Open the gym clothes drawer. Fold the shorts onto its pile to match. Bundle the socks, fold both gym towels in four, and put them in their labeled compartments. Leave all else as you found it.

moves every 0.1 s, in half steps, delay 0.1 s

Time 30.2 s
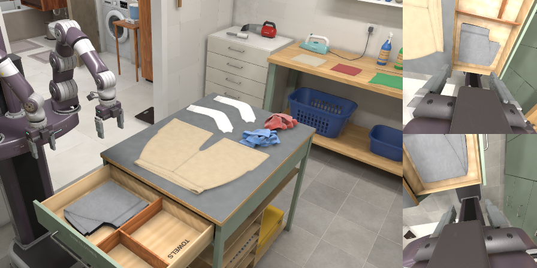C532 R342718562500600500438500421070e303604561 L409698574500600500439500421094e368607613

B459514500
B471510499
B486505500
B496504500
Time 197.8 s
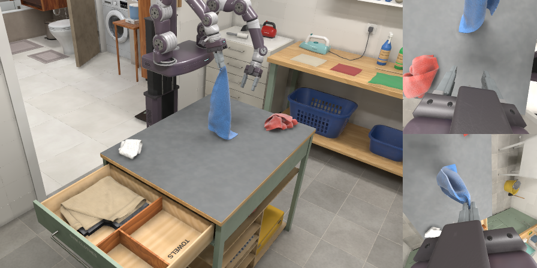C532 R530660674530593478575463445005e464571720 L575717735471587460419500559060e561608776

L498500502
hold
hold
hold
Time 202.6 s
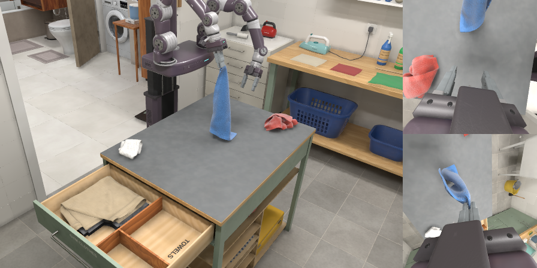C532 R531660673530593478575463445005e464571720 L575717735470587460419500559060e561608776

hold
hold
hold
hold
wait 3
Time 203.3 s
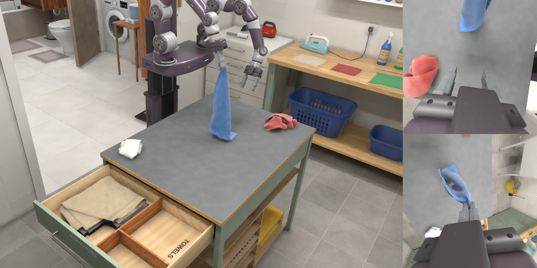C532 R531660673530593478575463445005e464571720 L575717735470587460419500559060e561608776

hold
hold
R500490496502506496500e490512505 L496498496498500502500
R505480491501512492500e490510505 L495498492496498502497
R509472487503520490500e494502503 L493498487492494505500
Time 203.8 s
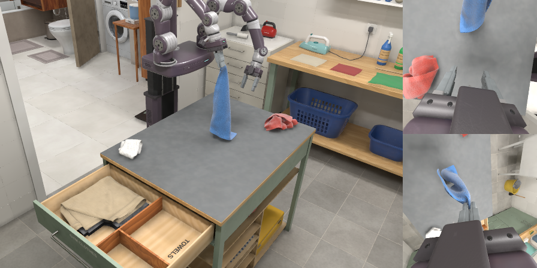C532 R531659673531593478572462442005e463572721 L575717735470586459419500559060e561608776

R510466483505526487500 L492498483490492505500
R510468481507528487500 L492502483491492507500
R512470483507528487500 L494500482490492505500
R510476483505528487500 L494498480490492505500
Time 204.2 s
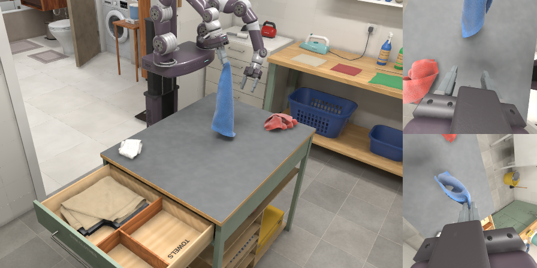C532 R534653669534591475558459429005e463572721 L574717731469582452416500555057e561610776

R508480483505526487500 L492498481490492505500
R507484485507526487500 L492500481490492505500
R509488485509528487500 L492500481490492505497
R509490485509528487500 L492498481490494505500
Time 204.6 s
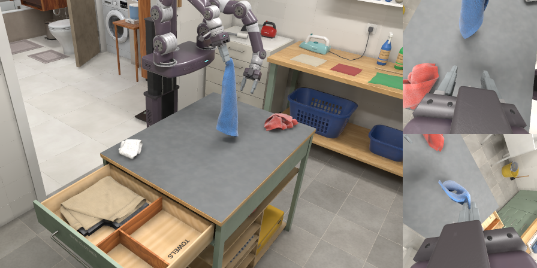C532 R536649665537589473539459418005e463572720 L573718727469578445413501550055e561612775

R509492487509526487500 L494498480492494505500
R507490487509526487500 L494498480492494503500
R507490487509528489500 L494498480490492503500
R507492487509528489500 L492498481490492503500
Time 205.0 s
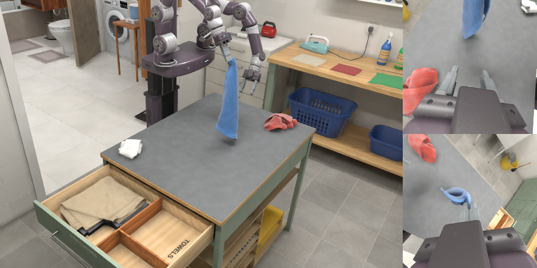C532 R538647662539587471518462409005e464572719 L572718722469573439411501546054e561614774

R507494487509526487500 L492498481490494505500
R505494487509526487500 L494498480490494505500
R505492487509528487500 L494498480490494503497
R505492487509528489500 L494498480490492503500
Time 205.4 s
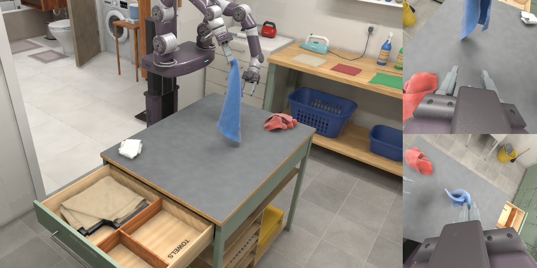C532 R540647659541586470497468405005e465572718 L571718718470568433409501541054e561617774

R505494489509526489500 L494498480490492503500
R505496489509526489500 L494498480490494505500
R505496489509526487500 L494498478492494505500
R505496489509526487500 L494498478492494505500
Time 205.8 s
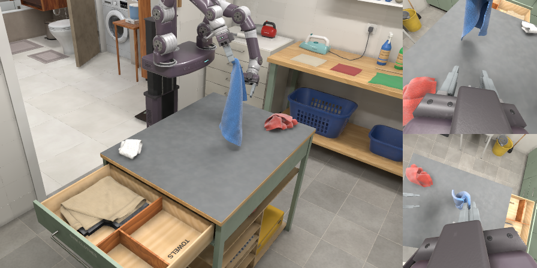C532 R541646656541585468476476406005e467573717 L570718713472563427407501537051e560619772

R503496490509526489500 L494496480490494503500
R501496492507522491500 L497496484492494503500
R500498496505516493500 L497498490494496503500
L496498496
